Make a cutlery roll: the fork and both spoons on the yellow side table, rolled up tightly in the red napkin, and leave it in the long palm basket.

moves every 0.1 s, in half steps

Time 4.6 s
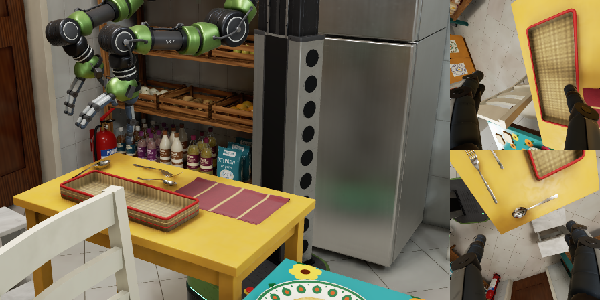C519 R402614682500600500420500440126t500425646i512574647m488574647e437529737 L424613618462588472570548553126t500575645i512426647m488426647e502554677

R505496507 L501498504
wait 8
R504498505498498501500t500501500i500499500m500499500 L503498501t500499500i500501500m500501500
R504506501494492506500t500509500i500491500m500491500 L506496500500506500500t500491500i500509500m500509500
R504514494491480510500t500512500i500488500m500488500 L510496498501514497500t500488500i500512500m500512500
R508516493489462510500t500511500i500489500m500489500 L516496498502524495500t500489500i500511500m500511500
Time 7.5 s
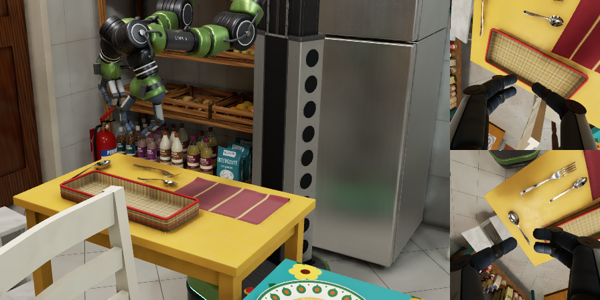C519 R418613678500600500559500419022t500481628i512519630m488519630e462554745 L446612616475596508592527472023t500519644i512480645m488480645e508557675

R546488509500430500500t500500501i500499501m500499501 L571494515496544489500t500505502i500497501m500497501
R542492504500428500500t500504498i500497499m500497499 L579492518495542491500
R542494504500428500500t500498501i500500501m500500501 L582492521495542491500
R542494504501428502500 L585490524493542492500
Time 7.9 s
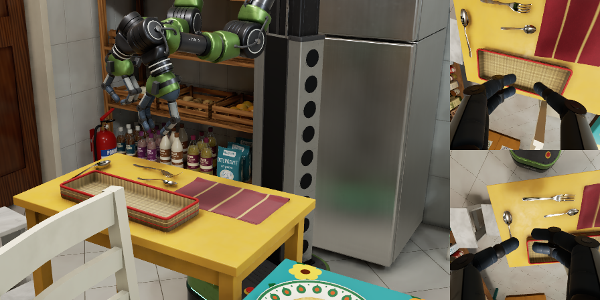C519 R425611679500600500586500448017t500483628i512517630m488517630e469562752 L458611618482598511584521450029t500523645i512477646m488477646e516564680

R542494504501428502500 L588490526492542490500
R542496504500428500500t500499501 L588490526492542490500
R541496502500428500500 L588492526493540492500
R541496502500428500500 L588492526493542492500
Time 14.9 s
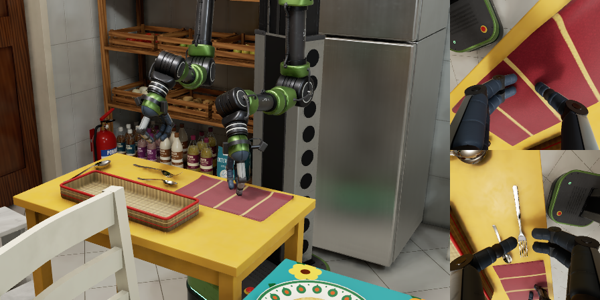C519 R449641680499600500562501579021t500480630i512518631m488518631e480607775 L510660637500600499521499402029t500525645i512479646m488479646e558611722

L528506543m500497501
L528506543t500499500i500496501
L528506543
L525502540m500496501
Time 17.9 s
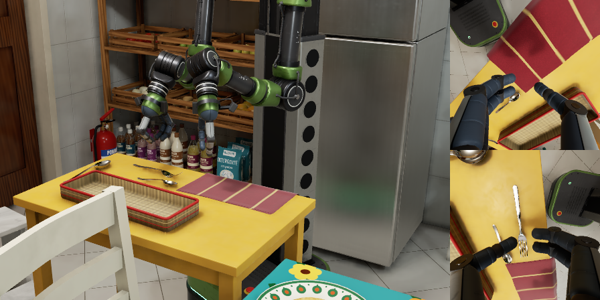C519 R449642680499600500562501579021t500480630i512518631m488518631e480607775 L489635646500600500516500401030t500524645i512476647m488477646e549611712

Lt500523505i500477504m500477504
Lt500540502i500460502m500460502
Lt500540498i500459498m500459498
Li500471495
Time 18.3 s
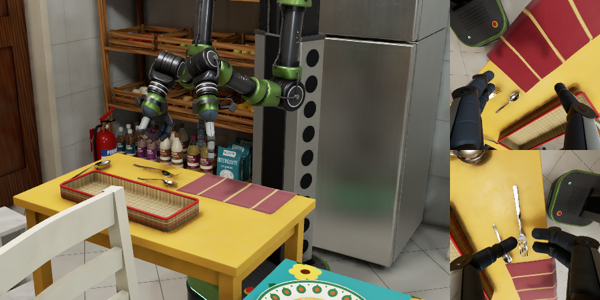C519 R449642680499600500562501579021t500480630i512518631m488518631e480607775 L489634646500600500516500401112t500565648i512436650m488436649e549611712

Lt500515496i500485496m500485496
Lt500507498
hold
Lt500496500i500504500m500503500
Lt500488500i500512500m500512500
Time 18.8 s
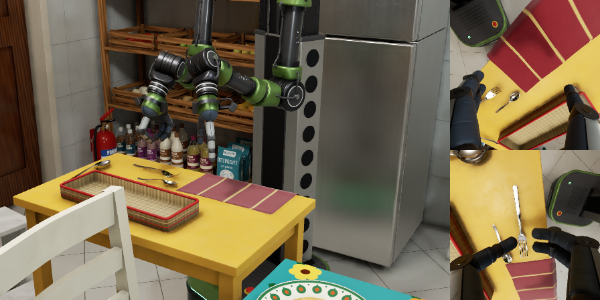C519 R449642680499600500562501579021t500480630i512518631m488518631e480607775 L489634646500600500516500401126t500574646i512427647m488428647e549611712

Lm500512500
Lt500490499i500510499m500511499
Lt500489499i500510499m500511499
Lt500489500i500511500m500511500
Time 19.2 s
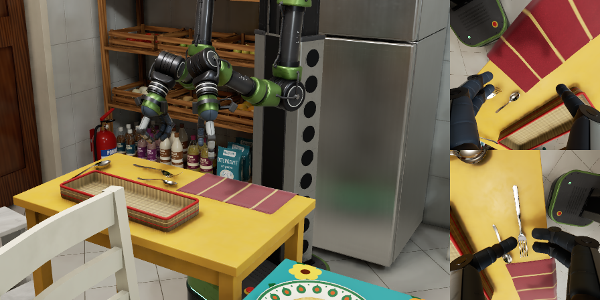C519 R449642680499600500562501579021t500480630i512518631m488518631e480607775 L489634646500600500516500401099t500559645i512442647m488443646e549611712

Lt500488500i500512500m500512500
Lt500487497i500513497m500513495
Lt500488493i500512493m500512491
Lt500487486i500513486m500514485
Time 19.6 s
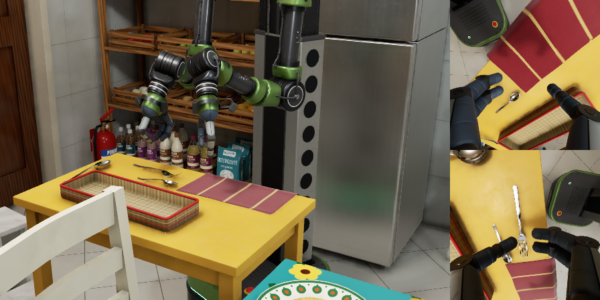C519 R449642680499600500562501579021t500480630i512518631m488518631e480607775 L489634646500600500516500401067t500543643i512458644m488460642e549611712

Lt500488487i500512487m500512489
Lt500489491i500511491m500511493
Lt500489496i500511496m500510497
Lt500490499i500510499m500506499
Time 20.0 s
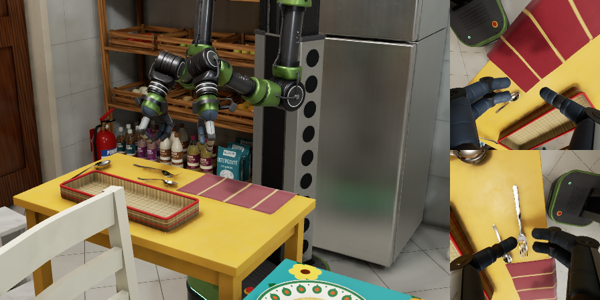C519 R449642680499600500562501579021t500480630i512518631m488518631e480607775 L489634646500600500516500401039t500529630i512473631m488474631e549611712

Lt500494500i500505500m500505500
Lt500495500i500505500m500505500
Lt500498499i500501500m500501500
Lt500492496i500506498m500505498
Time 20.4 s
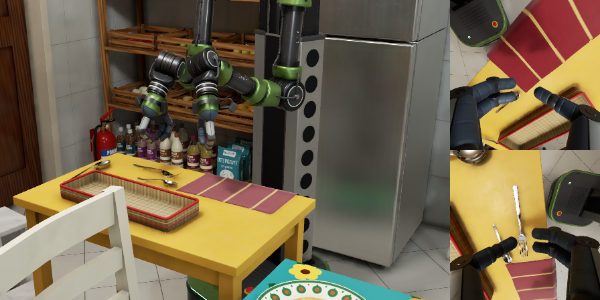C519 R449642680499600500562501579021t500480630i512518631m488518631e480607775 L489634646500600500516500401025t500522630i512479631m488479631e549611712

Lt500497499i500502500m500502500
Lt500493497i500505498m500506498
Lt500502502i500500501m500500501
Li500499501
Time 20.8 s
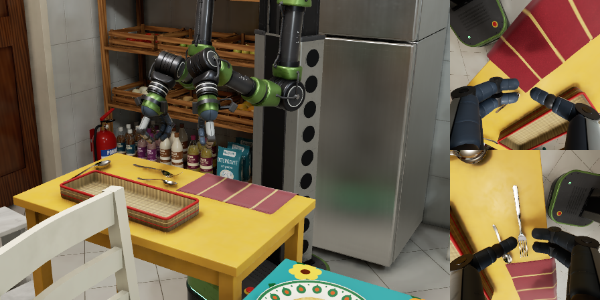C519 R449642680499600500562501579021t500480630i512518631m488518631e480607775 L489634646500600500516500401017t500517628i512483630m488483630e549611712

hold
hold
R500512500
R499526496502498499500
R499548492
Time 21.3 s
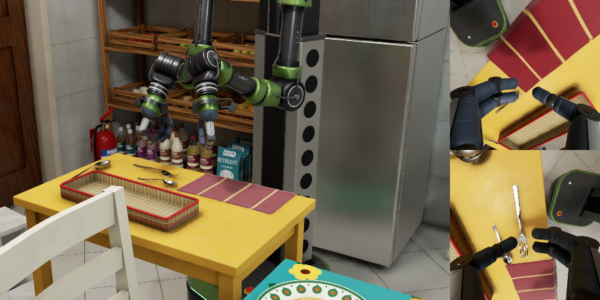C519 R448643679499600500562500579021t500480630i512518631m488518631e480607775 L489634646500600500516500401021t500519629i512482631m488482631e549611712

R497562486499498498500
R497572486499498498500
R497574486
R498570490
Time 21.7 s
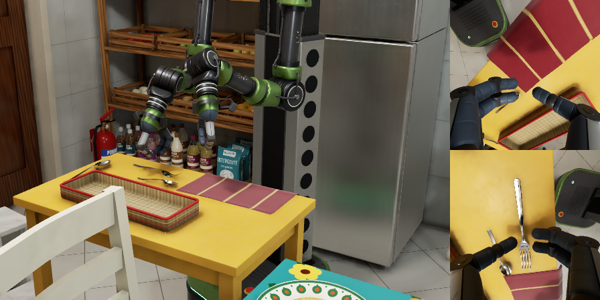C519 R448654677500600501561499580021t500480630i512518631m488518631e480606774 L489635646500600500516500401021t500519629i512482631m488482631e549611712

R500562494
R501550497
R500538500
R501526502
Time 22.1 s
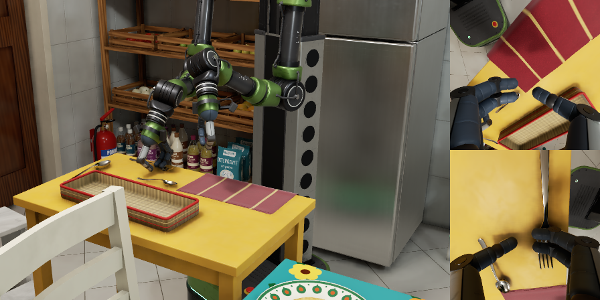C519 R448663676501600500561499580020t500480630i512517629m488518631e479606773 L489634646500600500516500401021t500519629i512482631m488482631e549611712

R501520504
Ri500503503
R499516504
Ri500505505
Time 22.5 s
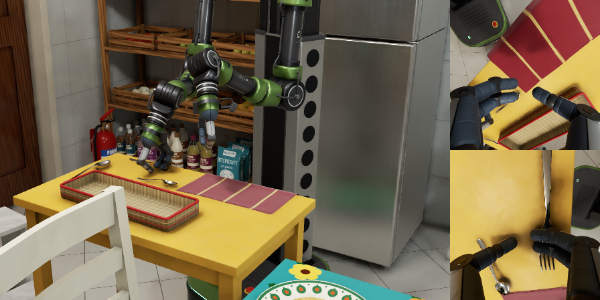C519 R448664675500600500561499580020t500480630i512516627m488518630e479606773 L489634646500600500516500401021t500519629i512482631m488482631e549611712

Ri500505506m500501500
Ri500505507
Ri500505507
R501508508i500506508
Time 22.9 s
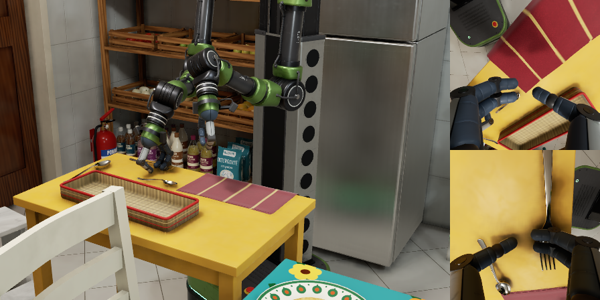C519 R448664675500600501561499580020t500480630i512516628m488519630e479606772 L489634646500600500516500401021t500519629i512482631m488482631e549611712

R501500508
R499484509i500507508
R500462511 L501498502
R497442520498498501500i500506504
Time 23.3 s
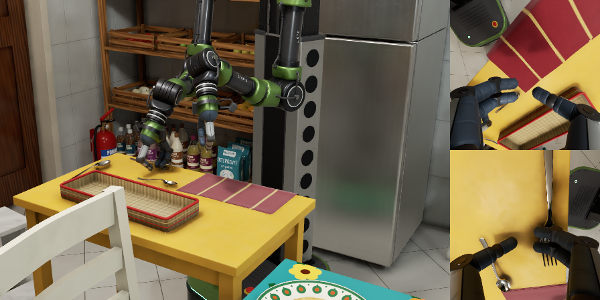C519 R448661676501600501561499580023t500480630i512522636m488519630e479606773 L489635646500600500516500401021t500519629i512482631m488482631e549611712

R494426532i500500499
R489426553500496500500i500497496
R483434572500496500500i500496495
R480444580500494500500
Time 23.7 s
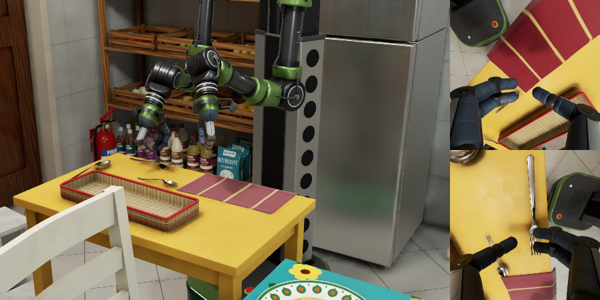C519 R446650682500600500559500581022t500480630i512520632m488519630e480608779 L489634646500600500516500401021t500519629i512482631m488482631e549611712

R482458574
R488472555
R494484532
hold
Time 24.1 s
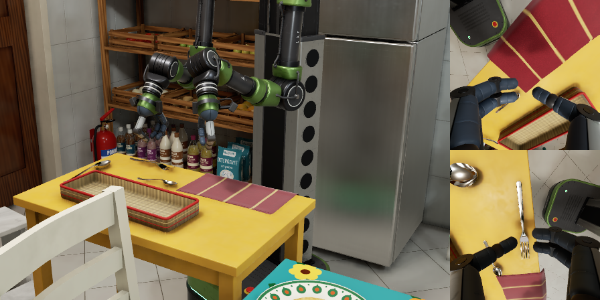C519 R444645692500600500558500582021t500480630i512519631m488519630e481610786 L489634646500600500516500401021t500519629i512482631m488482631e549611712

hold
hold
hold
R501500502500498500500
R500508500
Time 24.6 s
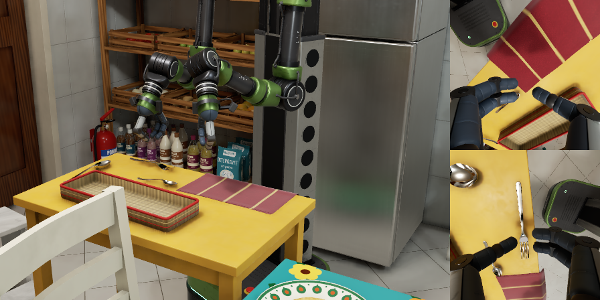C519 R444645692500600500558500582021t500480630i512519631m488519630e481610786 L489634646500600500516500401021t500519629i512482631m488482631e549611712

R499522498500500500500
R501542496
R500562494500504500500
R502574493
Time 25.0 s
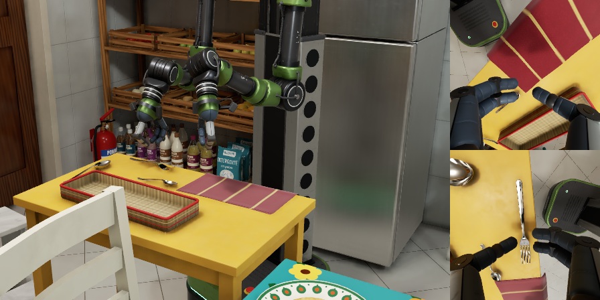C519 R443649692500600500558499582021t500480630i512519631m488519630e481610786 L489634646500600500516500401021t500519629i512482631m488482631e549611712

R502576493
R501568497
R500556500
R501542502
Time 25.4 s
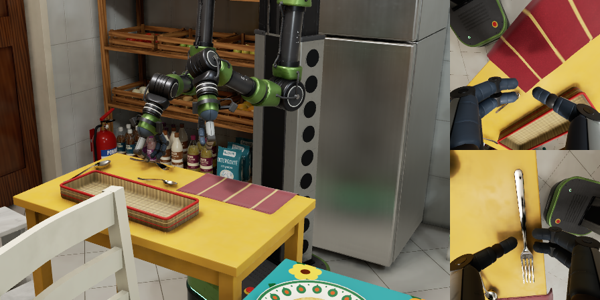C519 R444662691501600501558499581021t500480630i512519631m488519630e481610786 L489634646500600500516500401021t500519629i512482631m488482631e549611712

R501528502
R501516502
hold
hold
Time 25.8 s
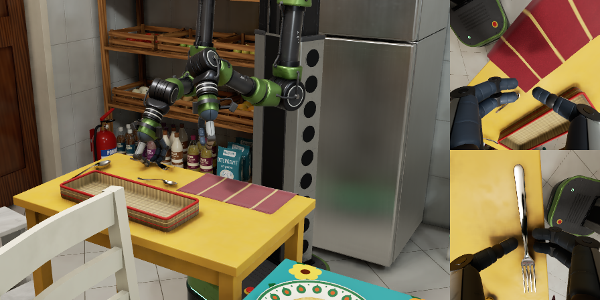C519 R443665690500600500559500581020t500481628i512519631m488519630e481610787 L489634646500600500516500401021t500519629i512482631m488482631e549611712

hold
R503504503t500503501i500495500m500495500
hold
R504502505i500495500
Rt500503501i500495500m500495500
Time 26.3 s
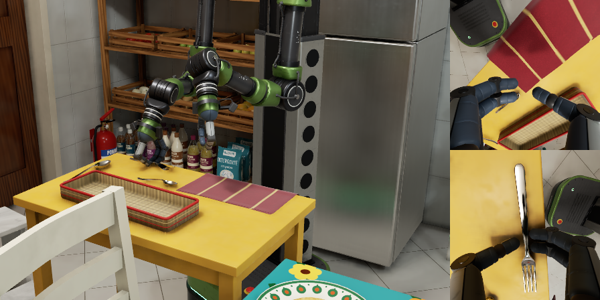C519 R443665690500600500559500581014t500484628i512515630m488515630e481610786 L489635646500600500516500401021t500519629i512482631m488482631e549611712

R502500506t500503501i500495500m500495500
Rt500503501i500495500m500495500
Rt500503501i500495500m500495500
Rt500501501i500498500m500495500
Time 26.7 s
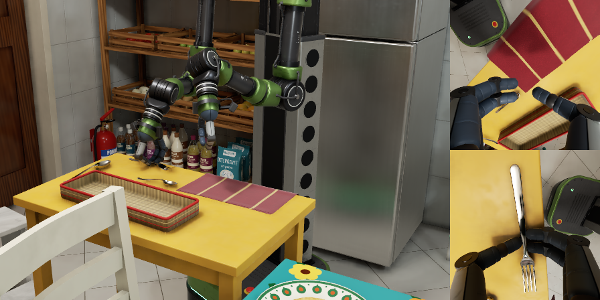C519 R443664690500600500558500581006t500487629i512510631m488510631e481610787 L489634646500600500516500401021t500519629i512482631m488482631e549611712

R501502504t500500501m500500499
Rt500502499i500498498m500499498
Rt500503498i500497498m500498498
hold
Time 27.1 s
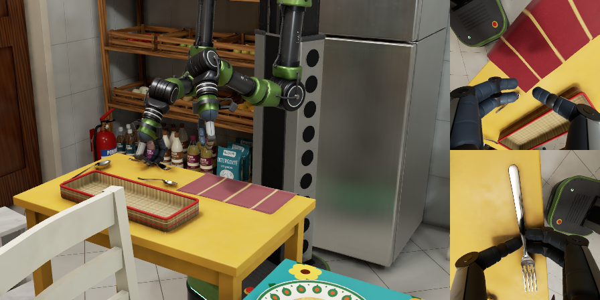C519 R443664690500600500558500581004t500488628i512509630m488509630e481610786 L489634646500600500516500401021t500519629i512482631m488482631e549611712

Rm500497499
Rt500503499
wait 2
R501496504
R501488504
R501468504500502500500
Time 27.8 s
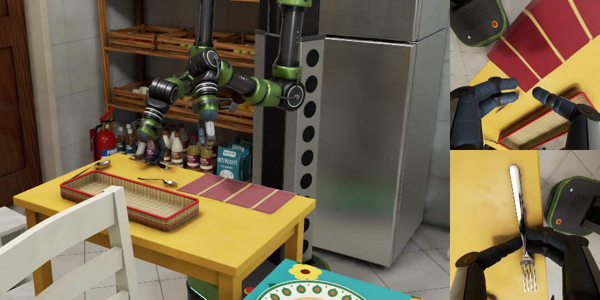C519 R443664691500600500559499581004t500488628i512509630m488509630e481610787 L489635646500600500516500401021t500519629i512482631m488482631e549611712

R503446501500504500500
R507426502500506500500
R514412503500512500500
R533416509500524500500
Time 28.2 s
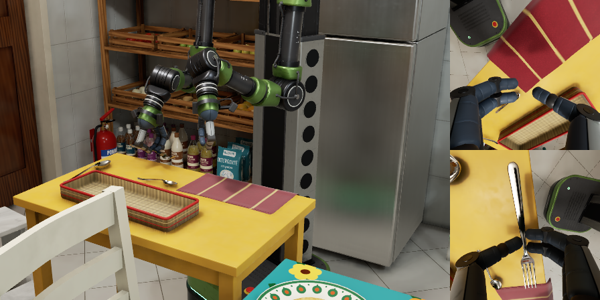C519 R444654691500600500561500579004t500488628i512509630m488509631e481610786 L489634646500600500516500401021t500519629i512482631m488482631e549611712

R554428514500534500500
R566452519500538500500
R564472517500536500500
R543488512500524500500
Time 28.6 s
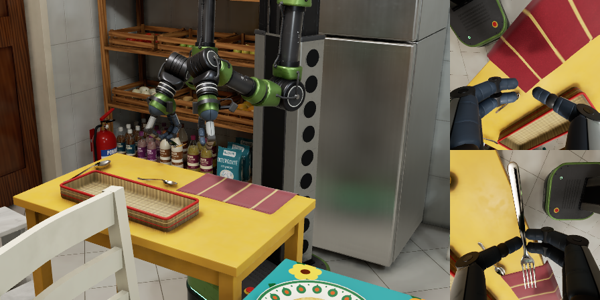C519 R453645693500600500575500566004t500488628i512509630m488509631e484610787 L489634646500600500516500401021t500519629i512482631m488482631e549611712

hold
hold
hold
hold
hold
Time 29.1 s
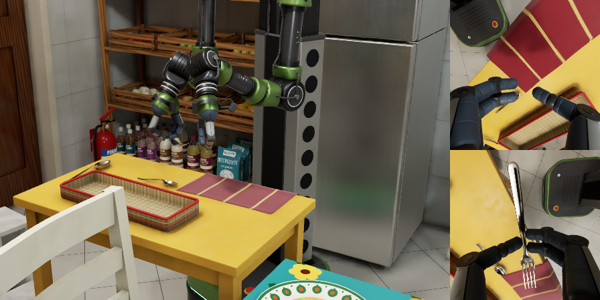C519 R456645694500600500578500562004t500488628i512509630m488509631e484610787 L489634646500600500516500401021t500519629i512482631m488482631e549611712

hold
hold
R503498501
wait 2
B500503504
R501500502 B501514516
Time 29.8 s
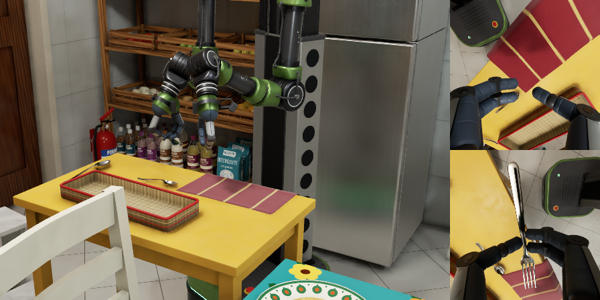C519 R456645693500600500578500562004t500488628i512509630m488509631e484610787 L489634646500600500517500401021t500519629i512482631m488482631e550611712

B503528532
R504500494 B504543548
R509500489503500501500 B504553559
B503559566
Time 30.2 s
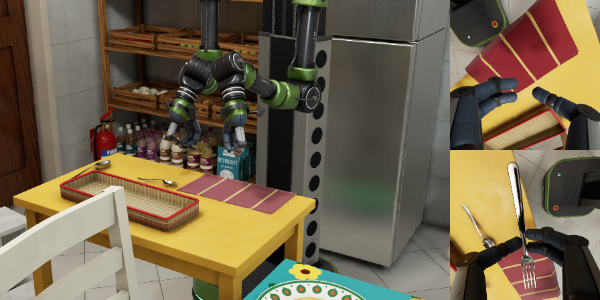C519 R474645671501600500570500571004t500488628i512509630m488509631e491610767 L513634628500600499528499404021t500519629i512482631m488482631e565611701

B503559567
B503554562
B503545552
B502532538
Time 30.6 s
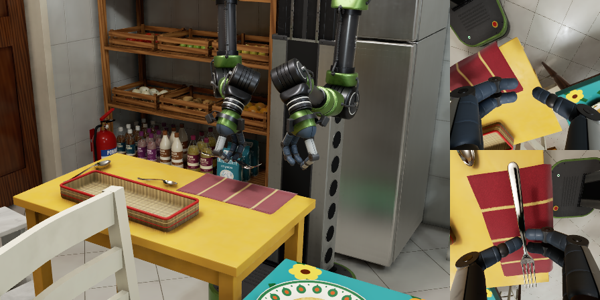C519 R504645645500600501558499582004t500488628i512509630m488509631e505610741 L549635609500600500543500410021t500519629i512482631m488482631e590611689

B501517521
hold
hold
hold
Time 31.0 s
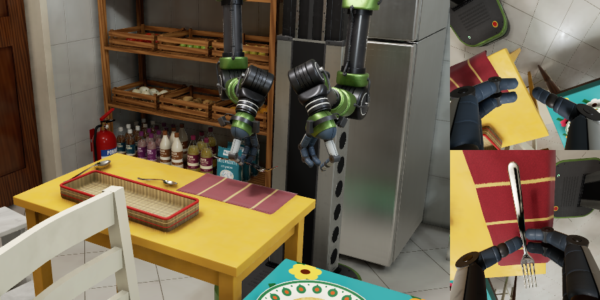C519 R513645639500600501553499585004t500488628i512509630m488509631e509610737 L560635605500600500548500412021t500519629i512482631m488482631e595611688

hold
hold
hold
hold
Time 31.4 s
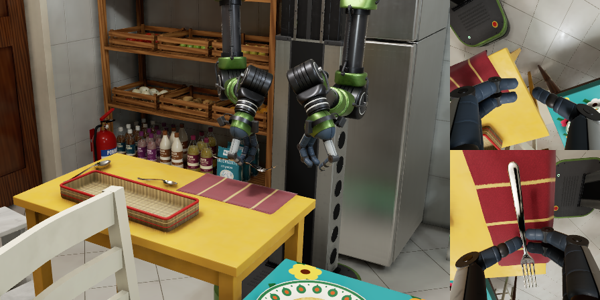C519 R513645639500600501553499585004t500488628i512509630m488509631e509610736 L560635605500600500548500412021t500519629i512482631m488482631e595611688

hold
Rm500496498
hold
hold
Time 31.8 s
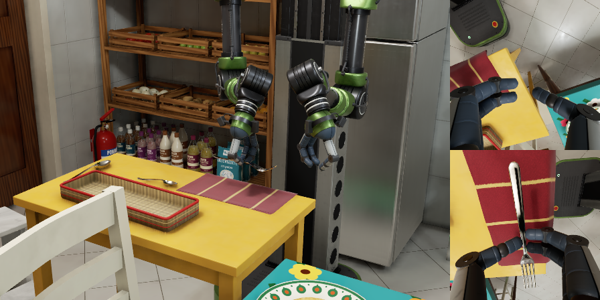C519 R513645639500600501553499584004t500488628i512509630m488509631e509610736 L560634605500600500548500412021t500519629i512482631m488482631e595611687

hold
R502512502
R502528502
R502550502
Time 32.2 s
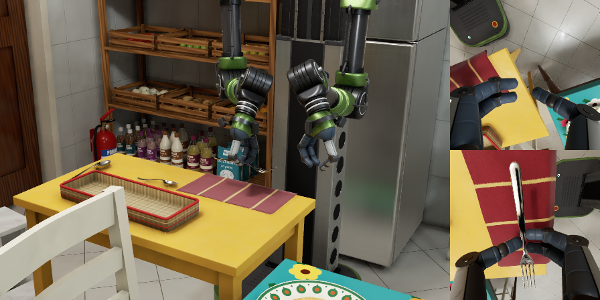C519 R513646639500600501554499584004t500488629i512509630m488508630e509610737 L560635605500600500548500412021t500519629i512482631m488482631e595611687

R502564502
R504568502498498500500
R504564502
R502554502
